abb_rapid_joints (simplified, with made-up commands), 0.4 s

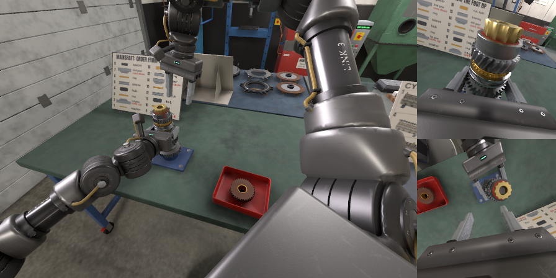R joints 136 36 -121 92 -76 38 -151, 548 -296 270, 9 16 -98, 90 42 15, 61. L joints 68 -2 -79 90 -12 -45 -107, 585 -246 144, 62 -74 -26, -77 -64 0, 72. Torso joints 636. Head -40 41. Camera 117 -55 520, 57 -48 -66, -64 -77 0
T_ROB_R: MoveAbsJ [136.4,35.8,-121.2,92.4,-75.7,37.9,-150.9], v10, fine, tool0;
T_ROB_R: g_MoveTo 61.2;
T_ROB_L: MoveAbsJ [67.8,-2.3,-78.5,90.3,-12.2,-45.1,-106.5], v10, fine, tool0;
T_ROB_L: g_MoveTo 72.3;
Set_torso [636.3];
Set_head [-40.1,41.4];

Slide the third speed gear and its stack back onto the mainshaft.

T_ROB_R: MoveAbsJ [136.3,20.4,-130.6,83.6,-72.0,44.9,-163.4], v200, fine, tool0;
T_ROB_L: MoveAbsJ [67.0,-1.9,-80.0,90.5,-9.3,-44.7,-107.9], v20, fine, tool0;
T_ROB_L: g_MoveTo 62.2;
